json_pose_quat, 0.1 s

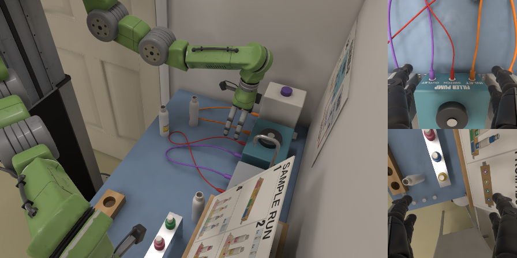R 539 -417 276, 5 3 -100, 97 -22 4, 126, tips 18 -74 147, 18 74 147, -18 74 147, -18 -74 147. L 562 242 154, -6 0 -100, 1 100 0, 126, tips 19 72 147, 18 -73 147, -18 -73 147, -18 73 147. Base. Camera 710 -512 867, -27 65 -71, 91 41 3
{"right": {"position": [0.539, -0.417, 0.276], "rotation": [0.003, 0.780, 0.625, 0.030], "gripper": 0.126, "thumb": [0.018, -0.074, 0.147], "index": [0.018, 0.074, 0.147], "middle": [-0.018, 0.074, 0.147], "ring": [-0.018, -0.074, 0.147]}, "left": {"position": [0.562, 0.242, 0.154], "rotation": [0.029, -0.005, -1.000, 0.002], "gripper": 0.126, "thumb": [0.019, 0.072, 0.147], "index": [0.018, -0.073, 0.147], "middle": [-0.018, -0.073, 0.147], "ring": [-0.018, 0.073, 0.147]}, "base": [0.000, 0.000, 0.000]}

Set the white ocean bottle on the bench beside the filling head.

{"left": {"position": [0.551, 0.233, 0.160], "rotation": [0.011, -0.005, -1.000, 0.002], "gripper": 0.109, "thumb": [0.019, 0.060, 0.147], "index": [0.018, -0.062, 0.147], "middle": [-0.018, -0.062, 0.147], "ring": [-0.018, 0.062, 0.147]}}
